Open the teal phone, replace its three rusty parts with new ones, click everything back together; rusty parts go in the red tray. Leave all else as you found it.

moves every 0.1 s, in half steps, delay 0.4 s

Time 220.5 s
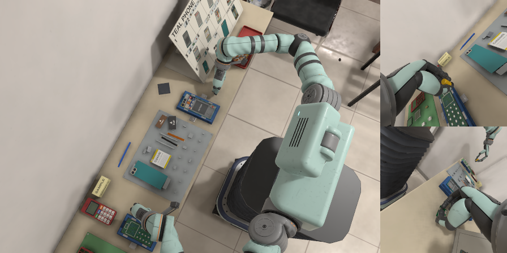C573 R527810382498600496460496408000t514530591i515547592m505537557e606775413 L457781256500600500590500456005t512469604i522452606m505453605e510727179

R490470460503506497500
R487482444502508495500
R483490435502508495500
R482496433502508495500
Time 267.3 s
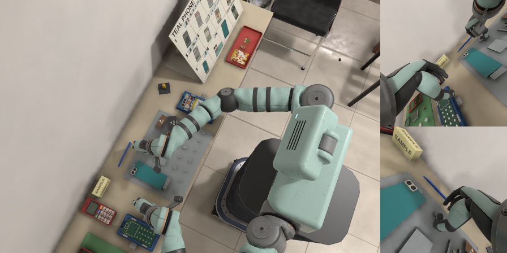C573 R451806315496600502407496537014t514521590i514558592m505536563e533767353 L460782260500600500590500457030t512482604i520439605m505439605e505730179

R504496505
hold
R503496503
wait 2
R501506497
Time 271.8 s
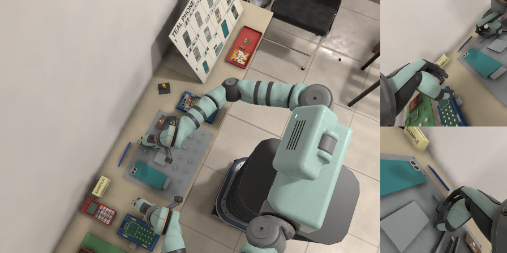C573 R457812321496600500403496524014t514521590i514558592m505536563e538773365 L460782260500600500590500457030t512482604i520439605m505439605e506730179

Ri500495500
Rt500499500i500499500
Rt500500499i500498499m500500499
Rt500502498i500497498m500500497
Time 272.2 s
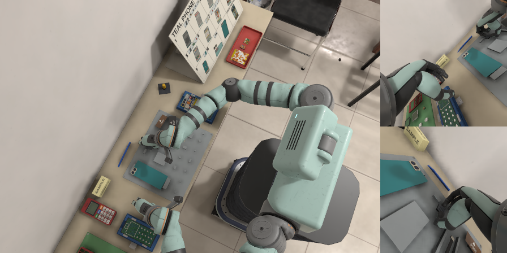C573 R457812321495600500403496524006t515525591i515552592m505536563e538773365 L460782260500600500590500457030t512482604i520439605m505439605e506730179

Rt501503498i501496498
Rt501504499m500500497
Rt500503499m500500497
hold
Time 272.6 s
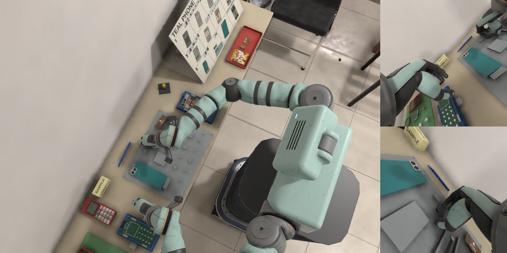C573 R457812321495600500403496524006t514525590i515550592m505536562e538773365 L460782260500600500590500457030t512482604i520439605m505439605e506730179

Rm500500497
R503492501
R503486501
R503478501
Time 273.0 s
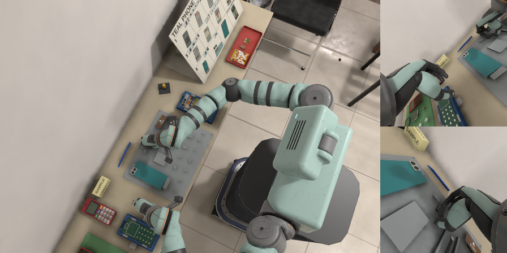C573 R457811321495600500403496524005t515525590i515550592m505536558e538773365 L460782260500600500590500457030t512482604i520439605m505439605e506730179

R503476501
R503484501
R504492500
hold
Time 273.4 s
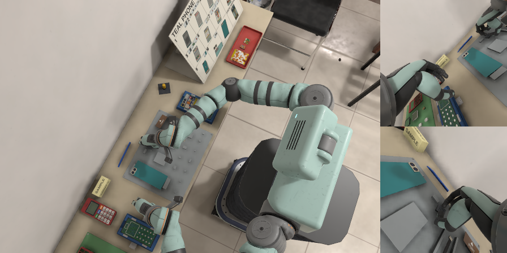C573 R457810321496600500403496524005t515525590i515550592m505536556e538773366 L459782260500600500590500457030t512482604i520439605m505439605e506730179

hold
R506480504500490500500
R512462508497478499500
R526466514497470499500
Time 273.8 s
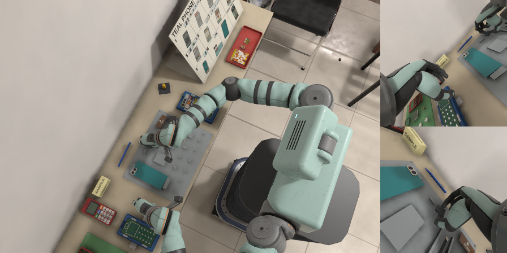C573 R457807321495600500403496524005t515525590i515550592m505536556e538772366 L460782260500600500590500457030t512482604i520439605m505439605e506730179

R541478523499466498500
R553488529499464498500
R558492530497464499500e541504565
R559496532497464499500
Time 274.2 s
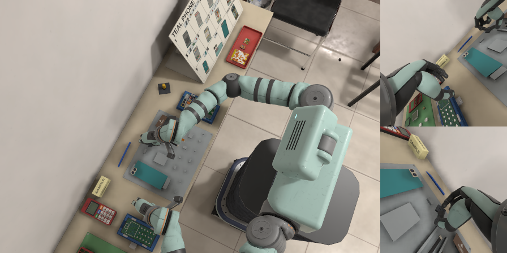C573 R459803322496600498401496513005t515525590i515550592m505536556e538770369 L459782260500600500590500457030t512482604i520439605m505439605e506730179

R562498533499464498500
R564498534499464498500
R562498535499464498500
R562498533499464498500
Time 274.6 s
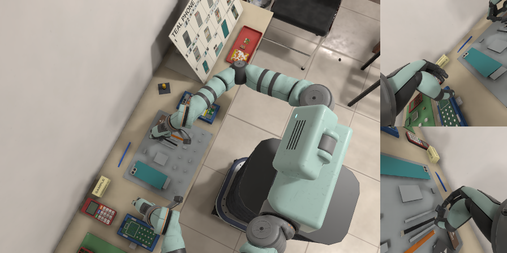C573 R470801328497600497401496487005t515525590i515550592m505536556e546771382 L460782260500600500590500457030t512482604i520439605m505439605e506730179

R562498533499464498500
R562498535498464496500
R562498535498464496500
R562498533499464498500
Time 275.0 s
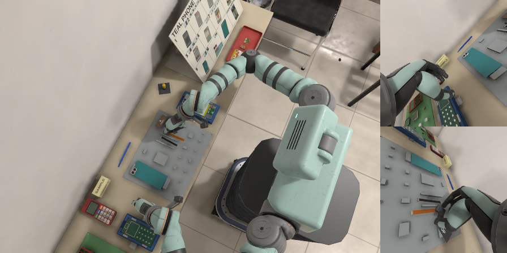C573 R483801335498600496408497460005t515525590i515550592m505536556e557772394 L460782260500600500590500457030t512482604i520439605m505439605e506730179

R562498533497464499500
R562498533499464498500
R559498532499464498500
R553500529498466496500
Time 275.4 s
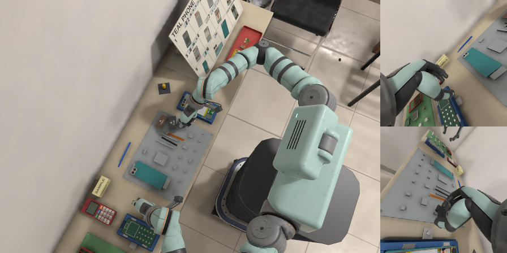C573 R496801342501600495422497437005t515525590i515550592m505536556e569772403 L460782260500600500590500457030t512482604i520439605m505439605e506730179

R543504522498470496500
R533516518499480498500
R524524513
R514516507
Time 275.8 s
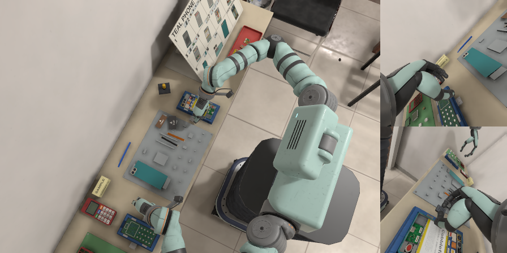C573 R509801349502600494442497419005t515525590i515550592m505536556e580770409 L460782260500600500590500457030t512482604i520439605m505439605e506730179

R507504501502498499500
hold
R502498499500500500500
hold
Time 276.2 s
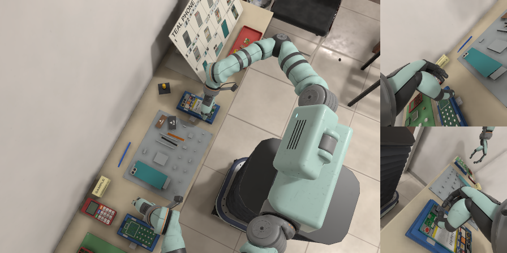C573 R516805352504600494452497412005t515525590i515550592m505536556e586771411 L460782260500600500590500457030t512482604i520439605m505439605e506730179

R500500496500498496500
R499504489498496492500
R500506491499498494500
R501504497
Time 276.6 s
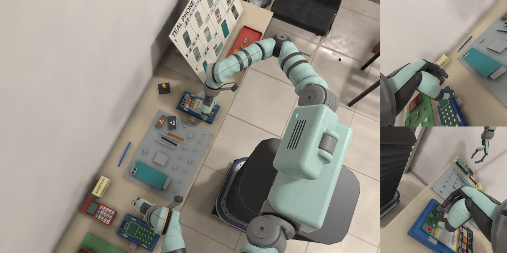C573 R516805352504600495453497412005t515525590i515550592m505536556e586771411 L460782260500600500590500457030t512482604i520439605m505439605e506730179

R503502501
hold
hold
hold
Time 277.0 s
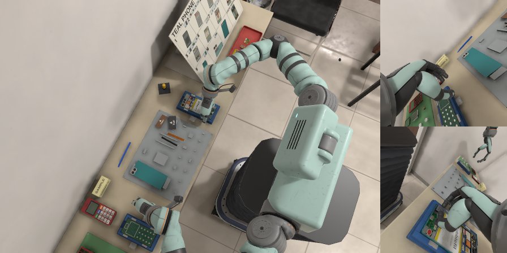C573 R516807351509599494454499411005t515525590i515550592m505536556e584772410 L460782260500600500590500457030t512482604i520439605m505439605e506730179

hold
R502496499
R501496497
R501498497
Rt501503499m500501499
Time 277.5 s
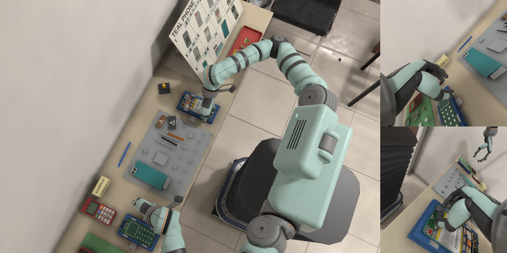C573 R516807351508599494454499411005t515525590i515550592m505536556e584772410 L460782260500600500590500457030t512482604i520439605m505439605e506730179

hold
hold
Rt500502499i500499499
Rt500500499i500501500m500499501
Rt500499500
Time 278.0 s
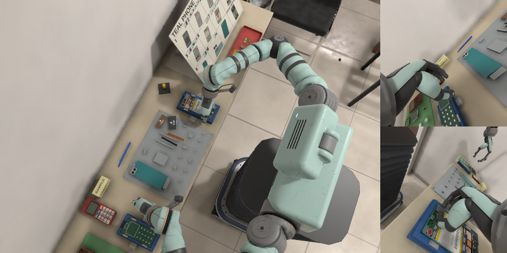C573 R516807351508599494454499411005t515525591i515549592m505537556e584772410 L460782260500600500590500457030t512482604i520439605m505439605e506730179

Rt500498500i500502500
Rt500497500i500503500
Rt499496500i499506500m500500501
Rt499498500m500500503
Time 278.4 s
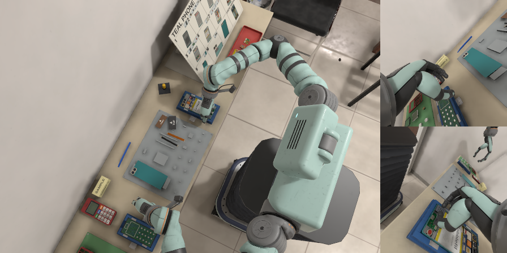C573 R516807351508599494454499411006t515525591i515549591m505537555e584772410 L460782260500600500590500457030t512482604i520439605m505439605e506730179

Rt499500500i499504500m500500505
hold
Rt500501500m500500503
Rm500500502
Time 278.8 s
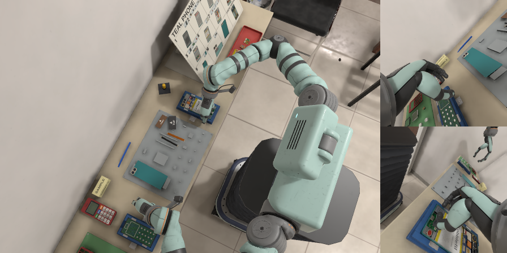C573 R515807350508599494454499411010t515522591i515553591m505536556e584772410 L460782260500600500590500457030t512482604i520439605m505439605e506730179

hold
hold
R506490499500508500500t499495500i499506500
R510484498500516500500t498490500i499510500
R508486498502526499500i499509500
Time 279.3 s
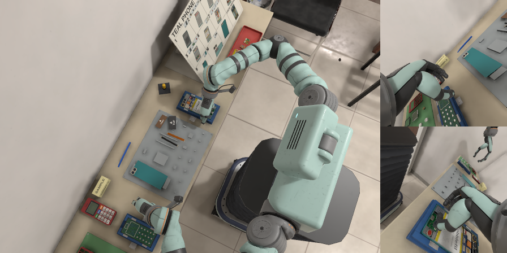C573 R516807351508599494454499411012t514522591i514557591m505536562e584772410 L460782260500600500590500457030t512482604i520439605m505439605e506730179

R506492499502534499500t500494500e516498506
R506496499503536501500e518500505
R506496499504536500500
R506496499504536498500
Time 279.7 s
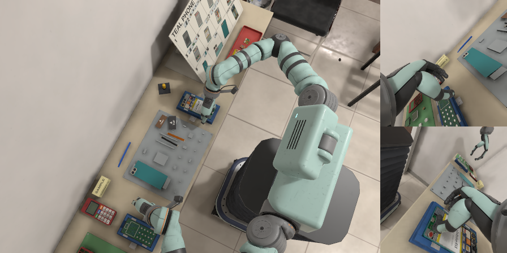C573 R516806350508599494447499415022t513515591i513564592m505536562e585771411 L460782260500600500590500457030t512482604i520439605m505439605e506730179

R508496498502536499500
R508496498502536499500
R506496499502538499500
R506496499504538500500
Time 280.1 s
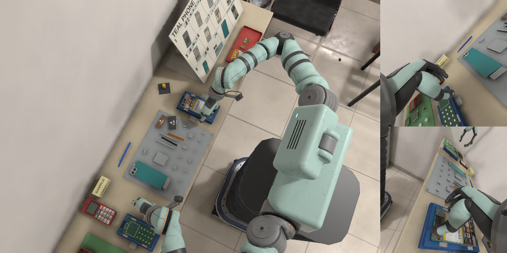C573 R517805350507600495425502433027t513512591i513567591m505536562e589769412 L460782260500600500590500457030t512482604i520439605m505439605e506730179

R508496498504536500500
R508496498502536499500
R507498497502536499500e489510494
R508498498504538498500
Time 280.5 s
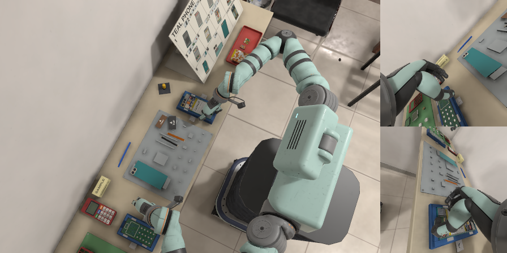C573 R518805350506600495410503457027t513511591i513567591m505536562e591768413 L460782260500600500590500457030t512482604i520439605m505439605e506730179

R508496498504538498500
R505496497502536499500
R506498499502536499500
R506498499504538500500
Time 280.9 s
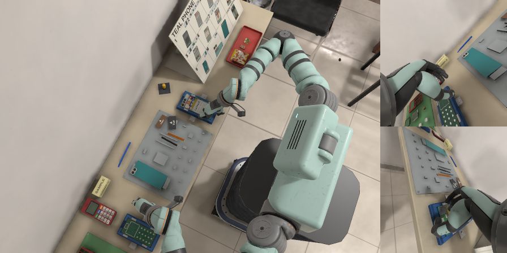C573 R520805350505600496401505484027t513511591i513567591m505536562e589768412 L460782260500600500590500457030t512482604i520439605m505439605e506730179

R506498499504538498500
R505496497504536498500
R505496497504534498500
R508502498502526499500
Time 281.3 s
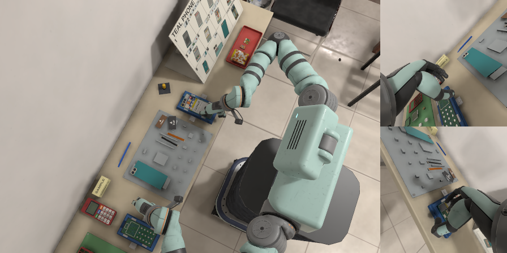C573 R521805350505600496401505512027t513511591i513567591m505536562e584768411 L460782260500600500590500457030t512482604i520439605m505439605e506730179

R508504498501518502500
R506502499501510502500
hold
hold
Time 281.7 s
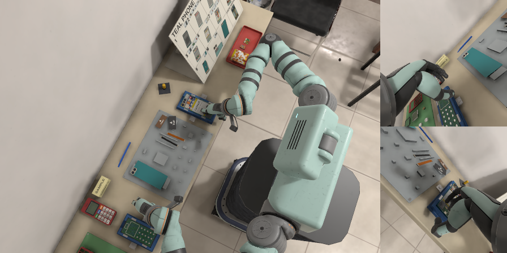C573 R521805349505600498408505538027t513511591i513567591m505536562e576767408 L460782260500600500590500457030t512482604i520439605m505439605e506730179

R504504498499498498500
R503510497
R501514497499500498500
R502514499
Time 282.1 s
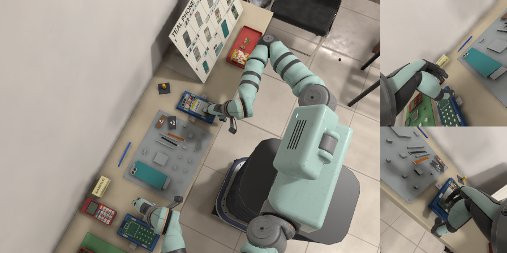C573 R522806349504600498410504544027t513511591i513567591m505536562e574767408 L460782260500600500590500457030t512482604i520439605m505439605e506730179

R504518498
R504522498
R505520497i499502504
R505516497
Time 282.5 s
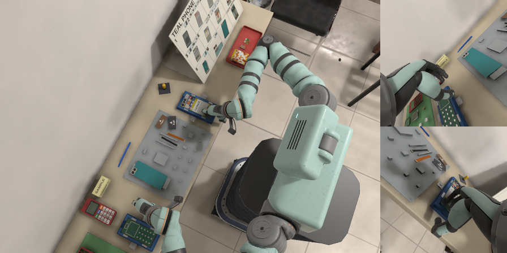C573 R522808349505600498410505543027t513511591i513566590m505536562e574768407 L460782260500600500590500457030t512482604i520439605m505439605e506730179

R505504497i499503506
R505492497i499503507
R504480498i499504506
R504474498
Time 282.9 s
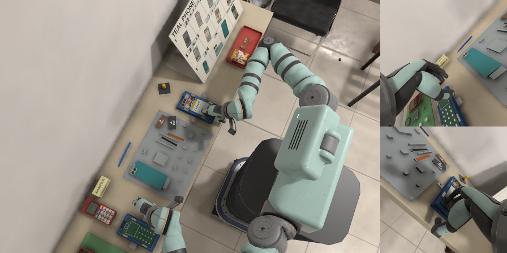C573 R522809349503600498410504544027t513511591i514566587m505536562e575770407 L460782260500600500590500457030t512482604i520439605m505439605e505730179

R504480498i500501500
Ri500498498
Ri501498497
hold
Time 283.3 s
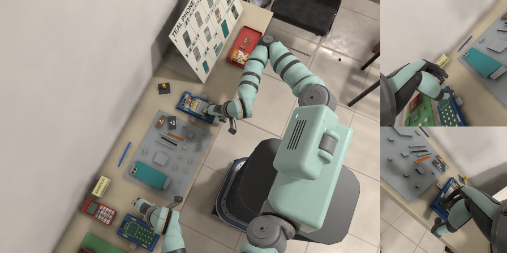C573 R522806349505600498410505543029t513511591i513569594m505536562e574767407 L459782260500600500590500457030t512482604i520439605m505439605e505730179

R501494502500498500500t500503500i500500499
R499484498500490500500t501509500i500495500
R497476495501480502500t501512500i501489500
R488476488499470503500i501488500e507512501
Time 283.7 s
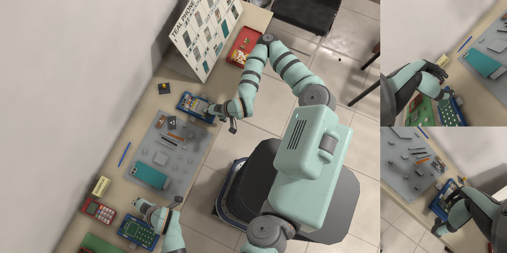C573 R522805349505600497410506543028t513511591i513568592m505536562e573765408 L460782260500600500590500457030t512482604i520439605m505439605e506730179

R478484481499464503500i501495500
R475490479499464503500i501496500
R472492478500464504500t500499500i500499500
R471496476499462503500t500500498i501491497m500500499
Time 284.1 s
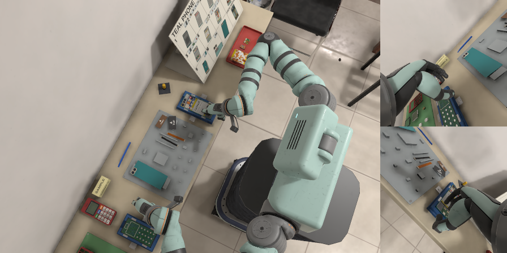C573 R521801348505600498406505533015t514520591i514560592m505536562e574764408 L460782260500600500590500457030t512482604i520439605m505439605e506730179

R469498475497462503500t500498500i500498500m500501500
R466498474498464505500t500503499i500497499
R466496474500464504500t502513495i502490495m500500499
R468498473499464503500t501502500i500502501m500500501
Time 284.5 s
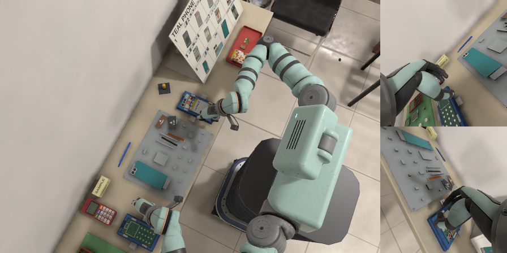C573 R515800343504600499400504506010t514523591i515555591m505536562e573768407 L460782260500600500590500457030t512482604i520439605m505439605e506730179

R468498473499464503500t500498501
R466496474500462504500m500500501
R466496474498462505500
R467496476497464503500
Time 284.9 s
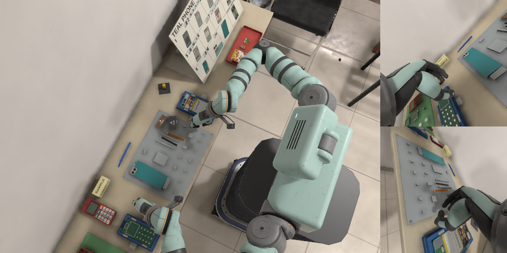C573 R508800338502600499402502481004t515527589i515549590m505537562e570772404 L460782260500600500590500457030t512482604i520439605m505439605e506730179

R469498475499464503500
R469498475500464504500e472512469
R469498475500464504500
R471498476499464503500
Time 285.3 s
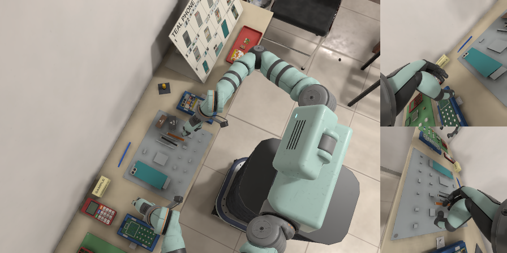C573 R498800332501600499413500451007t515525590i515554592m505537562e565774400 L460782260500600500590500457030t512482604i520439605m505439605e506730179

R475500479499464503500
R476504482499468503500
R480510485499474503500
R486524489499486503500
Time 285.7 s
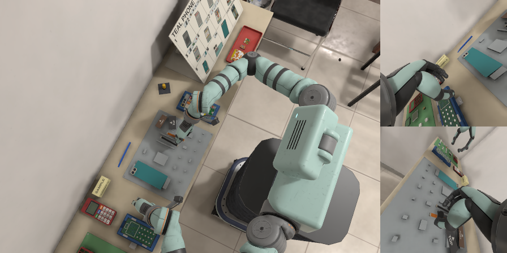C573 R491800326499600498430498429008t515525590i515554592m505537562e558775394 L460782260500600500590500457030t512482604i520439605m505439605e506730179

R492536493
R498526496
hold
hold
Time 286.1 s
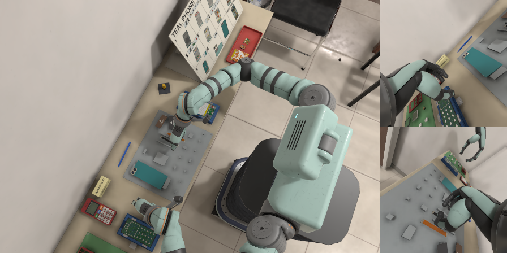C573 R485802322499600497447497415008t515525590i515554592m505537562e553776388 L459782260500600500590500457030t512482604i520439605m505439605e506730179

hold
hold
R502512499
R500524500500502500500
R502520499
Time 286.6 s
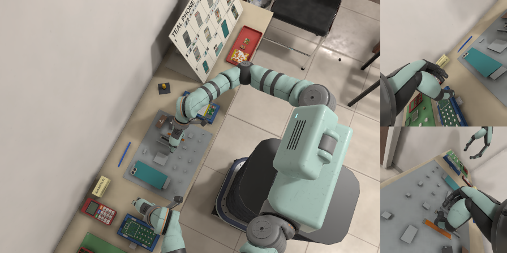C573 R484807321498600497448497415008t515525590i515554592m505537562e553779386 L460782260500600500590500457030t512482604i520439605m505439605e506730179

R503510501
R503506501
R503504501
R501504502
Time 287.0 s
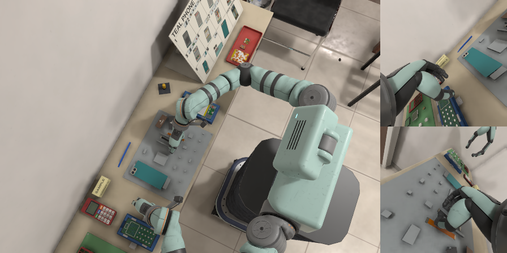C573 R484811321498600497447497415008t515525590i515554592m505537562e553781385 L460782260500600500590500457030t512482604i520439605m505439605e506730179

hold
Ri499501501
hold
Rt500502501i500498501
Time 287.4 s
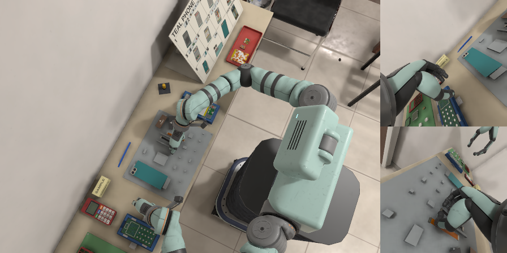C573 R484812321498600497447496415007t515525590i515553591m505537562e554782385 L460782260500600500590500457030t512482604i520439605m505439605e506730179

Rt500504501i500496501
Ri500495500
R502500504t500503500i500495500
Rt500502500i501495500
Rt500502500i501495500
Rt500503500i500497500
Rt500500499i500498499
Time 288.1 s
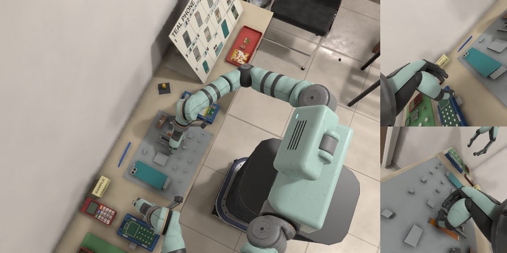C573 R484812320498600497447496415003t515528591i515551592m505537562e554782384 L460782260500600500590500457030t512482604i520439605m505439605e505730179

Rt500502498i500497498m500500498
Rt501502498m500500497
Rt501504498i501496498
Rt501504499m500500497
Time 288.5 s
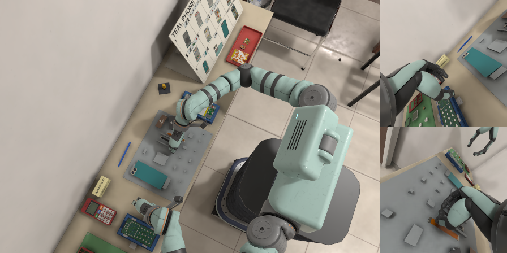C573 R484812321498600497447496415000t515530591i516547592m505537562e554782384 L460782260500600500590500457030t512482604i520439605m505439605e505730179

hold
Ri500496499m500500497
hold
hold
R502494504
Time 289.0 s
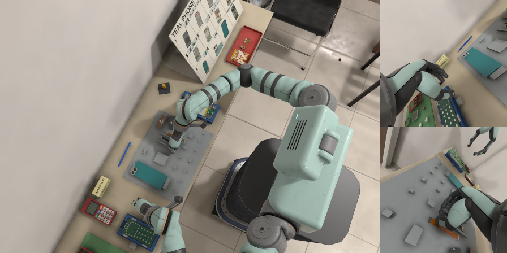C573 R484812321498600497447496415000t515529590i516547591m505537559e554782384 L460782260500600500590500457030t512482604i520439605m505439605e505730179

R502486504
R501476502t501504498i501496498m500501499
R502470499t500503499
R504466498t500502499i500498499
R504466500m500500501
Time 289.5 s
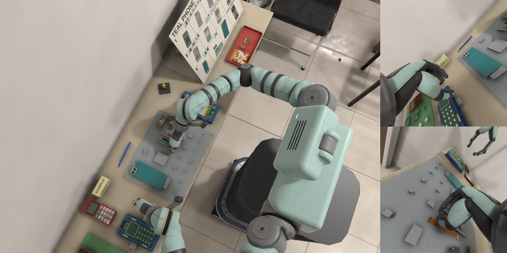C573 R484811321498600497447497415000t515530590i516546592m505537556e554782385 L460782260500600500590500457030t512482604i520439605m505439605e505730179

R503478501m500499501
hold
hold
hold
